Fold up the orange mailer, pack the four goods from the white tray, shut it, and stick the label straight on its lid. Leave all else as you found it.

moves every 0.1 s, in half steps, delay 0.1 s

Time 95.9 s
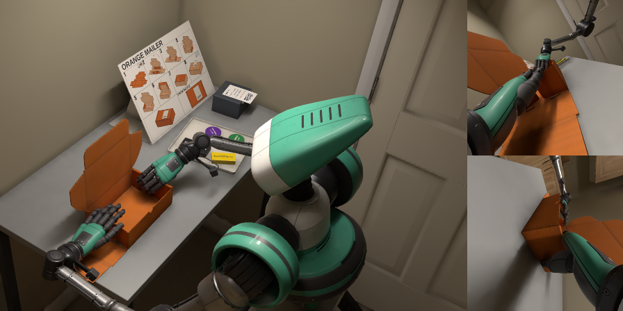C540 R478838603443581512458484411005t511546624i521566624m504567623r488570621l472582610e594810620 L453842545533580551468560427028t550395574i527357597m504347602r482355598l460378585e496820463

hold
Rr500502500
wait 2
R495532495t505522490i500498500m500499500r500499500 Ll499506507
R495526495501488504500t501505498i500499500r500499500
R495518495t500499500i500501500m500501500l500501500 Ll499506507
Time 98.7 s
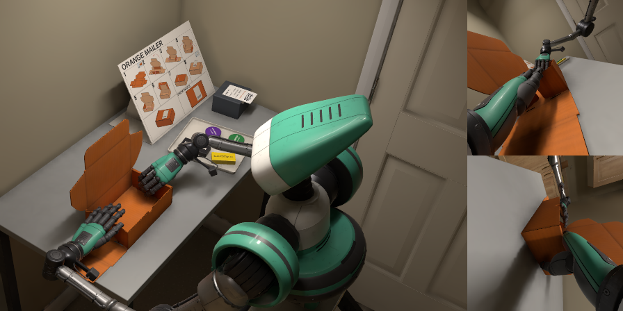C540 R478838602442581508462481409011t510540625i521570624m504562623r488564621l472566610e593810619 L452842546533580551468560427028t549395574i527357597m504347602r482355598l460377585e496820463

Rm500498499 Lt502500501l499508508
Rt505516495
hold
Rt505516494i500499500 Lt500501500l498509508
R493534494t505517494 Lt499501500
R495524495t506506496i500507501m501505501r500506500l500506500 Lt501501500
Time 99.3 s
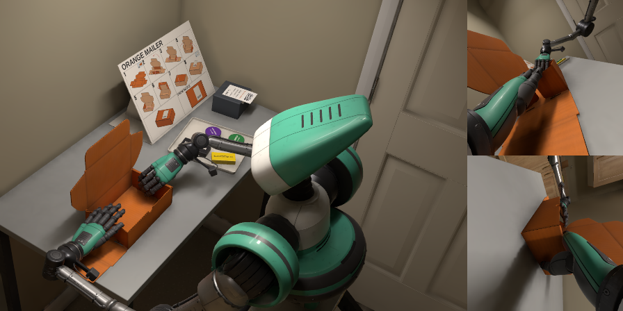C540 R478838602442581508462482409010t510540624i521569624m504562623r488564621l472566610e593810619 L452842546533580551468560427027t548394574i527357597m504347602r482355598l461378586e496820463

R495512495t508490499i500517502m501511502r500511500l501511500 Lt503501501l498508508
R497500497t509482499i500525501m501520502r500515501l500515500 Ll498508508
R497492497t508469499i500527498m500521501r500517501l500518499 Lt501501501
R498494499t500467500i500524497m499519501r500519500l500518498 Lt502502501l497508508
R498498501t497474500i500510499m499516500r500516500l500515497 Lt503502501
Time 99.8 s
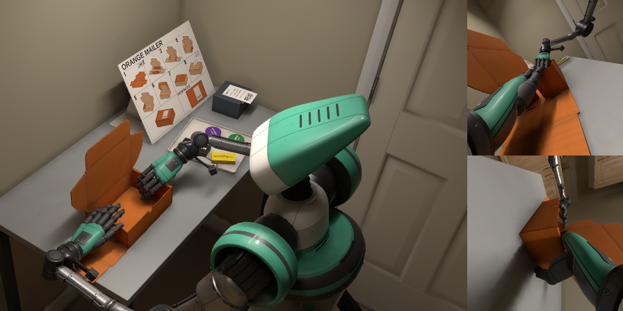C540 R477836601441580509464483408068t520512624i521603624m504586625r488586622l472588609e594810620 L452842546533580551467560427028t550394574i527357597m504347602r482355598l461377585e496820463

Rt495486500i500499501 Lt504502501
Rt497495501i500496502r500505500 Lt503501501
Ri500497501 Lt502501502
Ri500497501 L500520500t501501502l496508508
Ri500496500
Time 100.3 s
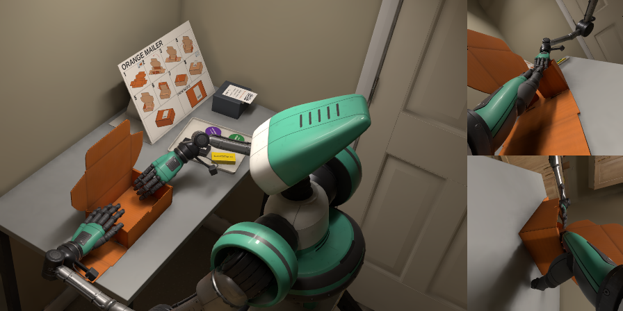C540 R478836602440580509464483408086t515498625i521602625m504596625r488596622l473595607e594810620 L452842546533580551468560427028t550394574i527357597m504347602r482355598l461377585e496820463

Ri500496500
Ri500496500 Ll497508507
R498500499499500498500i500497500
R498484499501502490500
R498464499501506482500 Ll496508508
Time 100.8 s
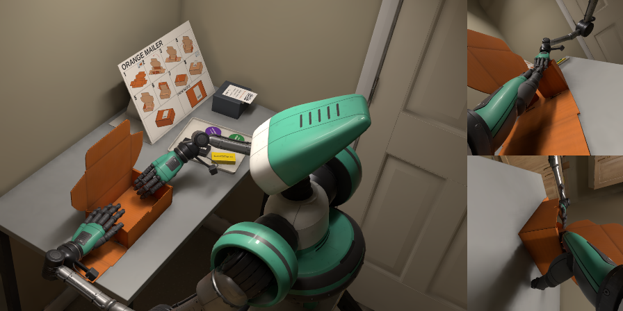C540 R478835602443582509463484409083t515498625i521596625m504596625r488597622l473595607e593809620 L452842546533580551468560427028t550394574i527357597m504347602r482355598l461378585e496820463

R497452497499506475500 Lt502502501l496509508
R497450497494504469500 Ll496508508
R494452498490502468500
R494454500490502468500 Lt501501502
R494454500490502468500
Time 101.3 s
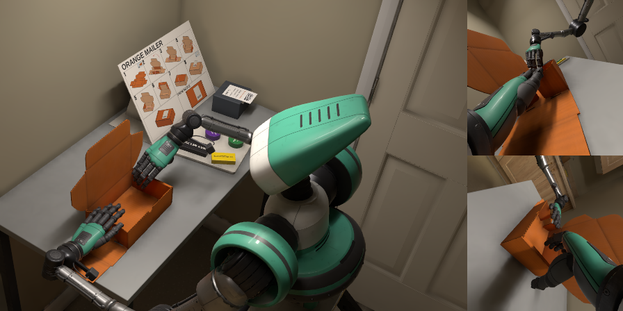C540 R478822601467594506456490411083t515498625i521596625m504596625r488597622l473595607e580801623 L452842546533580551468560427028t550395574i527357597m504347602r482355598l460377585e496820463

R494456500492502469500 Ll497508508
R494470500495502480500 Lt500501501
hold
hold
Lt500500502l498508508
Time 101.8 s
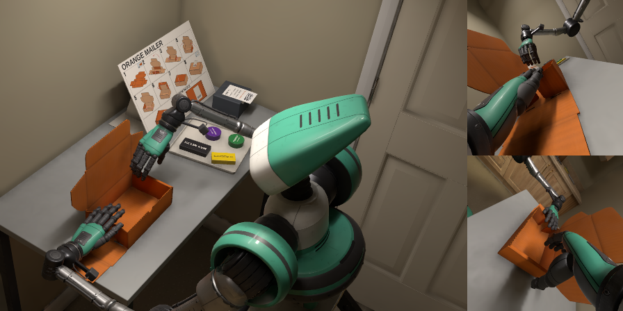C540 R478815601481598502453493412083t515498625i521596625m504596625r488597622l473595607e573796623 L452842546533580551468560427028t549395574i527357597m504347602r482355598l460377585e496820463

R495504496501500498500 Lt499500502
R471508469499502487500
R444514439496504476500 Lt500501501
R440532434497506474500 Lt501502501
R450552447498506479500 Lt503502501l498508508
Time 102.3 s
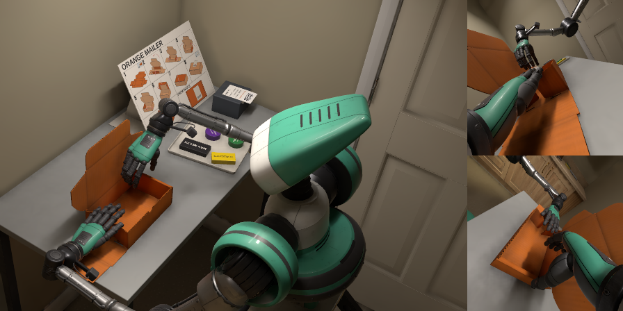C540 R470819590495600501450498413083t515498625i521596625m504596625r488597622l473595607e560794616 L452842546533580551468560427028t549394574i527357597m504347602r482355598l460377585e496820463

R472570474 Lt504502501
R489580493e501522488 Lt503502501
R498572501500500500500e510520494
R497552503 Lt501501502
R496542501 Lt502501502
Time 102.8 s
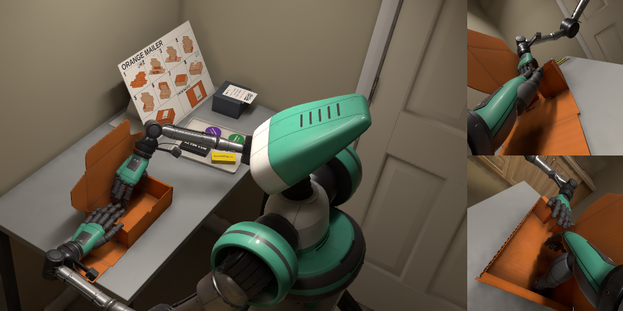C540 R467836587500600500449500414083t515498625i521596625m504596625r488597622l473595607e557799612 L452842546533580551468560427028t550395574i527357597m504347602r482355598l460377585e496820463

R496536501
R498524501 Lt501501501
R499520502
Rm500501501
R499520504
Lt501501501
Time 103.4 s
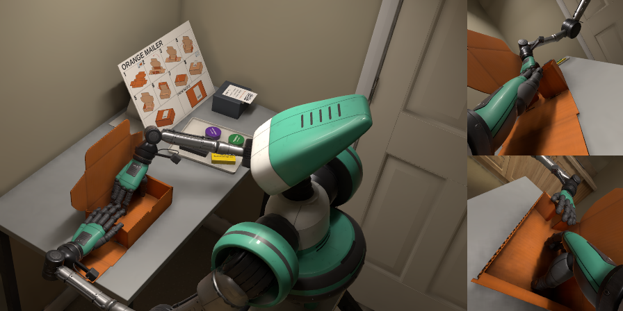C540 R467839586499600500449500414084t515497625i521596625m504595624r488597622l473595607e558800611 L452842546533580551468560427028t549394574i527357597m504347602r482355598l460377585e496820463

L499520502l498509507
R499526504t500501499 L507516506491500493500
R499532504m500502502 L516510511490502491500
Rt500502500m500503502 L514490510l498508507
R501532504t500504500 L505468505495500496500l500506506
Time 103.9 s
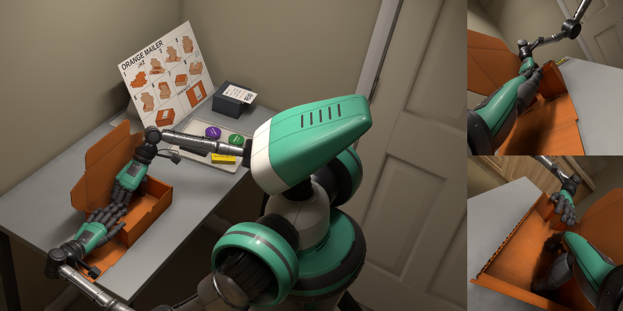C540 R466839586498600500449499414084t515496623i521596625m505594625r488597622l473595607e558800611 L455841547535580549469559426029t550395575i527357597m504347602r482355598l458383589e497820463

Rt500504501m499504502 L491448495497500503500t503500500l500504504e486488482
L482438483497502510500t504500499l503496497
Rt499504501 L471434469498502516500t505501499l503493495
Rt499505501m498505502 L465436463497500518500l502493495
L475460477499500512500l500496496
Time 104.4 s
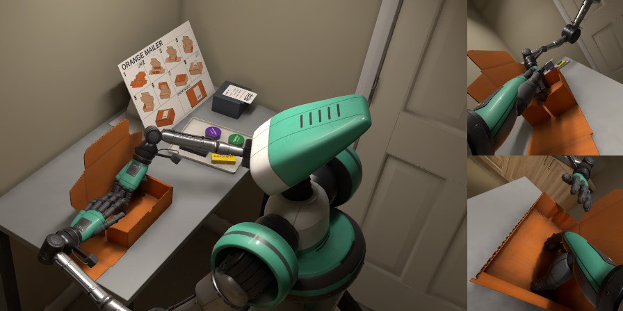C540 R466839586498600500449499414084t516496624i521596625m505594625r488597622l473595607e558800611 L450824541526584547462554425029t555396574i527357597m504347602r482355598l460379588e492815457

Rt499506501 L488488492499500504500l500498497
Rm498506502
L495504503
Rt499506501m498506502
Rt499506501
Rm498507501 Lt502501501i500501502m500500501
Rt499507501 Lt517516510i497508509m499514512r501506506l500501501
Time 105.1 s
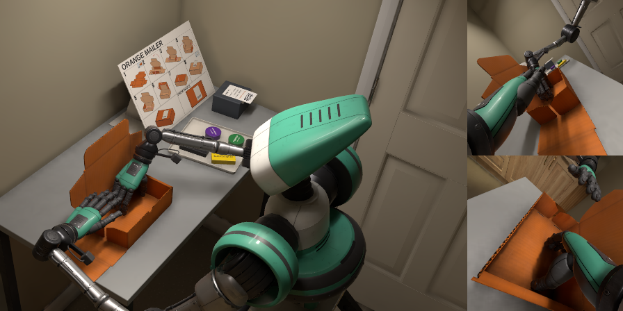C540 R466839586498600499449499414084t515497624i521596625m504595625r488597622l473595607e558800611 L449822539524585547461553424030t556396574i527357597m504347602r482355598l460377585e491815456

Lt521544528i492518517m499567523r502542523l501514512
Rm498507501 Lt503573543i490527520m501602494r506588509l510557517
Lt462590541i492526516m503588458r507592470l517579489
Rm498507501 Lt442576523i496521511m504544451r505559449l515565463
Lt452545506r502519461l513527462
